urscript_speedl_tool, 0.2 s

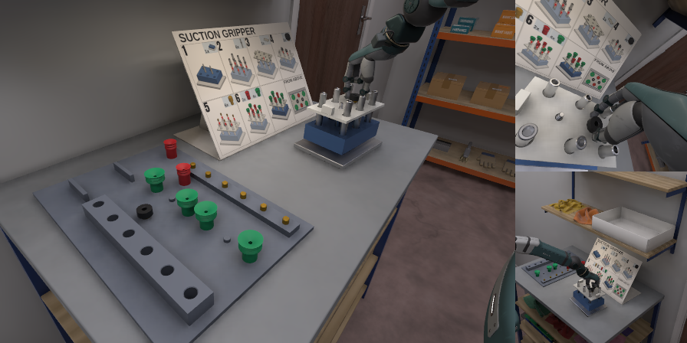R 258 226 734, 0 100 0, -38 0 92, 6, tips 6 31 125, 27 60 126, 7 45 69. Base. Camera 365, 3 54 84, 100 -5 0

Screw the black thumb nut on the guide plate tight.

speedl(in_tool([0.000, 0.000, 0.000, 0.00, 0.00, 0.00]), a=5)
rq_move(255)
set_thumb([0.009, 0.005, -0.011])
set_index([-0.008, -0.001, -0.006])
set_middle([0.000, 0.000, 0.000])
set_base([0.000, 0.000, 0.00])
